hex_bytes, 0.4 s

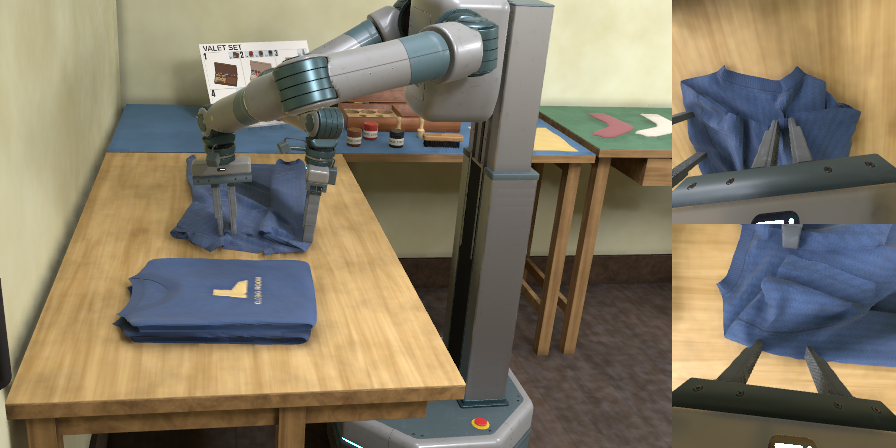R -30 694 1701, -11 99 -1, -4 0 100, 79. L -215 692 1677, 8 100 2, -99 8 -11, 17. Base. Camera 710, 2 37 93, 100 -5 0

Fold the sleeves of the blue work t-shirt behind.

79B8067F67FB7E07E161F800800800800800800DD6800800800
